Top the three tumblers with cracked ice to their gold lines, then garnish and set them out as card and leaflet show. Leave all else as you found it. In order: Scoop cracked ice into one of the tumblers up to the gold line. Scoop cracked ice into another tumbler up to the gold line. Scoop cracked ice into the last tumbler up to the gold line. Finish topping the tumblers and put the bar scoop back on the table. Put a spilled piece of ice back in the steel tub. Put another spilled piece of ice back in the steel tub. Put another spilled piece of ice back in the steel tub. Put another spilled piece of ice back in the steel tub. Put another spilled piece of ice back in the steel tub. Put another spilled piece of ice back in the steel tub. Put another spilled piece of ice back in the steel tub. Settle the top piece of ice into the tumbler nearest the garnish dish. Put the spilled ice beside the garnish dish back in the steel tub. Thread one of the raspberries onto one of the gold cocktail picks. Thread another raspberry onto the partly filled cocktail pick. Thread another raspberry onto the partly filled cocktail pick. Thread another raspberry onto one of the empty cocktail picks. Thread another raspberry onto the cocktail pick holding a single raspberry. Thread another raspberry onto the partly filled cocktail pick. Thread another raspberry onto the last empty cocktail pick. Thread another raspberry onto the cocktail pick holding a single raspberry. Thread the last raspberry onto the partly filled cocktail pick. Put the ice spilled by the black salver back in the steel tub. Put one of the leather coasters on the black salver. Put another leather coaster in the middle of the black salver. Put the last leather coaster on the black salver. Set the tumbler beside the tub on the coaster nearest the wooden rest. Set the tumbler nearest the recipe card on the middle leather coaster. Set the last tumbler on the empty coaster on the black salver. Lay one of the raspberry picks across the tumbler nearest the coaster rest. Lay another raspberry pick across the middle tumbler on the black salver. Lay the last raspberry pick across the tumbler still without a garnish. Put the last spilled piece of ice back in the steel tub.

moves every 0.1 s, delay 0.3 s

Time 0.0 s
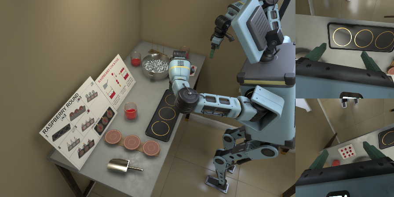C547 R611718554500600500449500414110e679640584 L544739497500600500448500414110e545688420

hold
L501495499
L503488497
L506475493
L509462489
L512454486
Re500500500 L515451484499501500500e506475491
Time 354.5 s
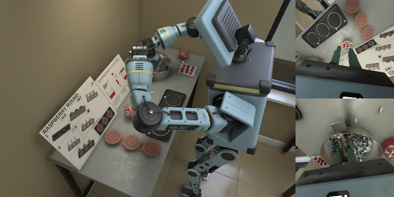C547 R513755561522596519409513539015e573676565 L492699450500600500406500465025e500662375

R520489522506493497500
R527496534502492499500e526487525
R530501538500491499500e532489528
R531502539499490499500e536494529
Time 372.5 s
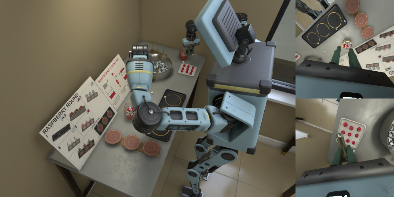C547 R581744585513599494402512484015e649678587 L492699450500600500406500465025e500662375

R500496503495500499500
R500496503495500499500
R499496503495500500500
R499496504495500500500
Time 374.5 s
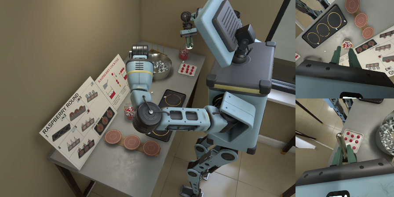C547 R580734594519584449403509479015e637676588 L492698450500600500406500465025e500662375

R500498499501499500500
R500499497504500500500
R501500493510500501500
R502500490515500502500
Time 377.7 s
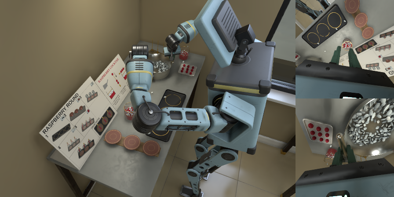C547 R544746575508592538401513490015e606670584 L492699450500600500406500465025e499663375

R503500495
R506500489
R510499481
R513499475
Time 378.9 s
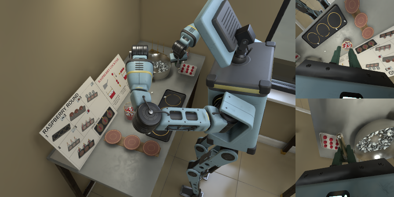C547 R554746557508592538401512490015e605669584 L492699450500600500406500465025e499663375

B500501503
B502503512
B503506525
B504509538
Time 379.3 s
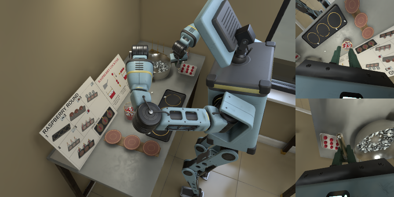C547 R554746557508592538401512490015e605669584 L492699450500600500406500465025e499663375

B506512549
B507515558
B508516565
R500500499501500500500 B508517571
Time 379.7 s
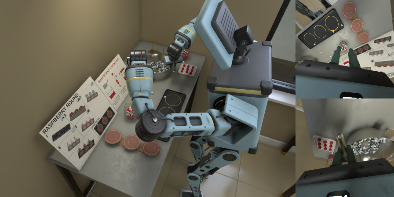C547 R544746551505592538402512483015e593669581 L490699440500600500409500458025e503663366

B508518574
B508519574
B508518572
R500499500 B508517567
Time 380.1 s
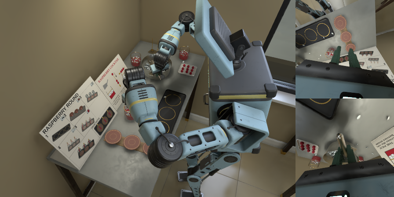C547 R515747527497592539409513462015e561669570 L488699407500600500421500439025e515663341

B507515561
B506513552
B504510542
B503507530
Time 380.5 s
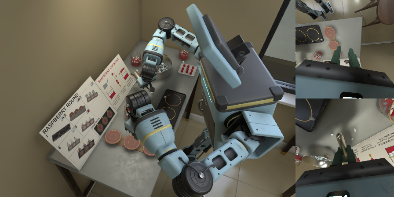C547 R494746499488592537419513443015e528669549 L493699375500600500436500423025e534663316

B502504517
hold
hold
hold
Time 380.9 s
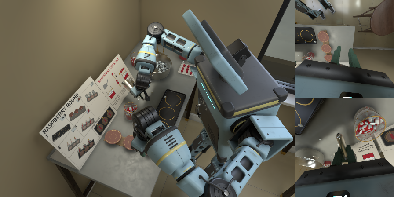C547 R485746482484592536426513434015e511669534 L499699359500600500445500416025e548663304

hold
hold
hold
hold
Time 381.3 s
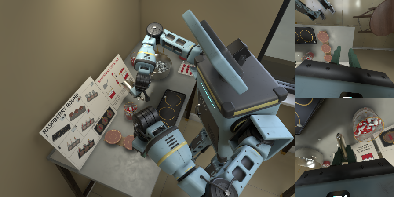C547 R485746482484592535426513433015e510669533 L499698359500600500445500416025e549663303

hold
R501499504500503500500
R502499509499507500500
R502499515499513499500
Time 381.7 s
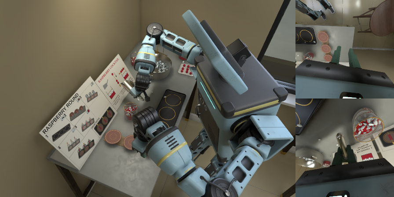C547 R485746482484592535426513433015e510669533 L499699359500600500445500416025e549663303

R503498519499517499500
R504498521498518499500
R503498521498518499500
R503498521499518499500
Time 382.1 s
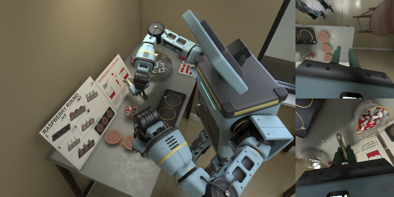C547 R486746486489593536420513442015e512670536 L499699358500600500445500416025e549663303

R503498521499518500500
R503498521498518500500
R504498521498519500500
R504499521498519500500
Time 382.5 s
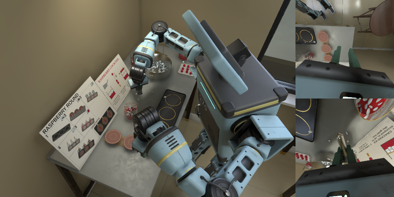C547 R487745496501594535406513470015e518672543 L499699359500600500445500416025e549663303

R503499521498518500500
R503498520498518500500
R502498520498518500500e515500511
R502498520498518500500
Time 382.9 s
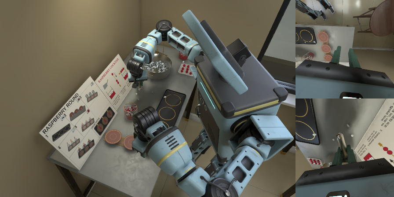C547 R489745506511595530401512497015e525674550 L499699359500600500445500416025e549663303

R503498520498518500500
R503498520499518500500
R502498520499519501500
R502499520498519501500
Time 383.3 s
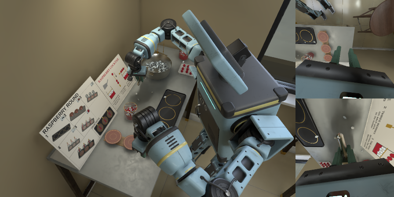C547 R490744515518596522404513525015e532675555 L499699358500600500445500416025e549662303

R502499520498518501500
R502498520499518501500
R501498520499518501500
R501498520498518501500
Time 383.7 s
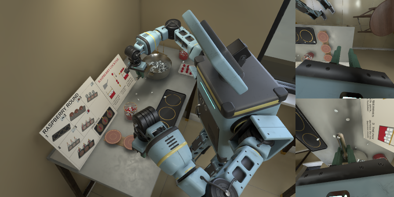C547 R491743524522597513415513551015e539677560 L499699358500600500445500416025e549663303

R501498520499518501500
R501498520499519502500
R501498520499519502500
R501499520499518502500
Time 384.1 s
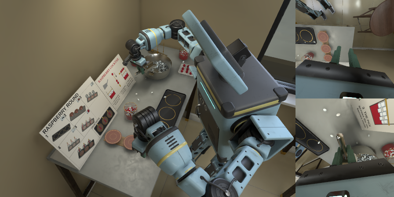C547 R491743533523597504432513572015e546679563 L499699358500600500445500416025e549663303

R501499520499518502500
R501498521499518502500
R500498521500518501500
R500498520500518501500
